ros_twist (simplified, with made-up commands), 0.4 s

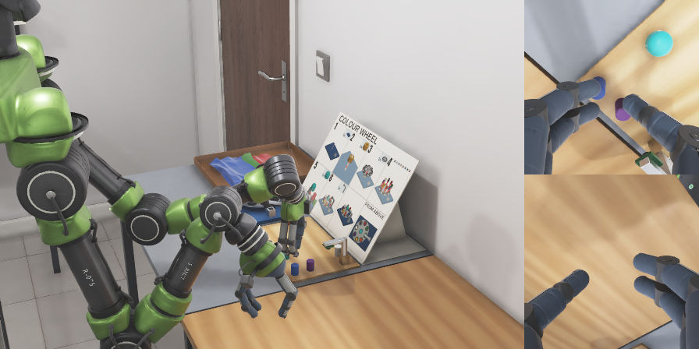R 446 -325 142, 9 1 -100, -77 64 -7, 40, tips 0 -29 145, 12 27 146, -12 28 147. L 638 -7 76, 0 0 -100, 72 69 0, 20, tips 0 19 145, 12 -18 147, -12 -17 147. Base. Camera 15 -1468 972, 32 86 -40, 93 -36 -2

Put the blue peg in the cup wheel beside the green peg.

right_twist: {linear: {x: 0.000, y: 0.000, z: 0.000}, angular: {x: 0.00, y: 0.00, z: 0.00}}
right_gripper: {position: 0.039}
right_thumb: {thumb_x: 0.000, thumb_y: 0.000, thumb_z: 0.000}
right_index: {index_x: 0.000, index_y: 0.000, index_z: 0.000}
right_middle: {middle_x: 0.000, middle_y: 0.000, middle_z: 0.000}
left_twist: {linear: {x: -0.005, y: -0.025, z: -0.034}, angular: {x: 0.00, y: 0.01, z: 0.01}}
left_gripper: {position: 0.020}
left_thumb: {thumb_x: 0.000, thumb_y: 0.000, thumb_z: 0.000}
left_index: {index_x: 0.000, index_y: 0.000, index_z: 0.000}
left_middle: {middle_x: 0.000, middle_y: 0.000, middle_z: 0.000}
cmd_vel: {linear: {x: 0.000, y: 0.000}, angular: {z: 0.000}}
